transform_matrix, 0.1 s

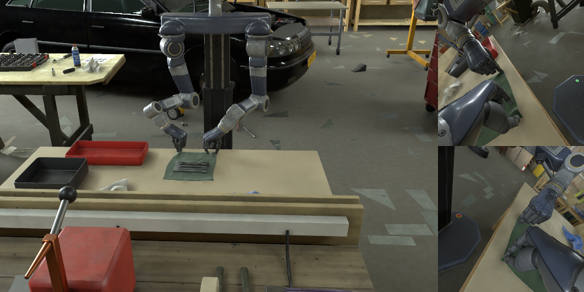R 294 -165 840, 0 0 -100, 3 100 0, 0, tips 15 40 125, 18 51 126, 6 45 62, -10 43 56, -22 41 51. L 301 -8 835, 0 -1 -100, 3 100 -1, 14, tips 15 -26 125, 15 -67 126, 6 -43 74, -10 -40 66, -21 -39 60. Base. Camera 2168 138 1744, -90 -5 -43, -5 100 -1
right matrix: -1.000 0.029 0.000 0.294 0.029 1.000 -0.001 -0.165 0.000 -0.001 -1.000 0.840; gripper: 0.000; thumb: 0.015 0.040 0.125; index: 0.018 0.051 0.126; middle: 0.006 0.045 0.062; ring: -0.010 0.043 0.056; little: -0.022 0.041 0.051
left matrix: -0.999 0.033 -0.002 0.301 0.033 0.999 -0.009 -0.008 0.002 -0.009 -1.000 0.835; gripper: 0.014; thumb: 0.015 -0.026 0.125; index: 0.015 -0.067 0.126; middle: 0.006 -0.043 0.074; ring: -0.010 -0.040 0.066; little: -0.021 -0.039 0.060
base: 0.000 0.000 0.000

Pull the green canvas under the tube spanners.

right matrix: -1.000 0.029 0.000 0.294 0.029 1.000 -0.001 -0.165 0.000 -0.001 -1.000 0.841; thumb: 0.018 0.063 0.115; index: 0.021 0.029 0.115; middle: 0.006 0.045 0.063; little: -0.021 0.041 0.052
left matrix: -0.999 0.033 -0.004 0.301 0.033 0.999 -0.003 -0.011 0.004 -0.004 -1.000 0.833; gripper: 0.005; thumb: 0.015 -0.032 0.125; index: 0.016 -0.061 0.126; middle: 0.006 -0.043 0.075
